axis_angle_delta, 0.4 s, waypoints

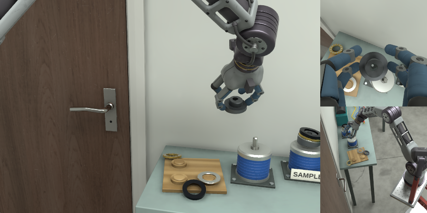R 906 -44 212, 40 53 -75, 88 -46 14, 39, tips 18 -28 146, 18 28 147, -18 34 147, -18 -34 148. Base. Camera 252 -601 471, 56 76 -32, 80 -60 0

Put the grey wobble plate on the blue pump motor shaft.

position: 1.2 -4.1 -2.5; rotation: -0.25 0.15 0.96 33.6; gripper: 4.0; thumb: 0.0 0.0 0.0; index: 0.0 0.0 -0.1; middle: 0.0 -3.2 -1.1; ring: 0.0 3.3 -1.1
base: 0.0 0.0 0.0
